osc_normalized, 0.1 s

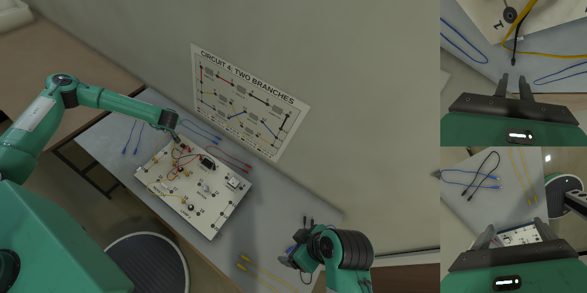R 474 -427 254, 3 17 -99, -99 17 0, 90. L 647 289 65, 29 50 -81, -86 51 1, 25. Base. Camera 262 -276 898, 45 28 -84, 61 -79 6

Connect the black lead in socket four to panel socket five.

[0.000, 0.000, 0.000, 0.000, 0.000, 0.000, -0.64, 0.010, -0.008, -0.059, 0.040, -0.024, 0.055, 0.55, 0.000, 0.000, 0.000]
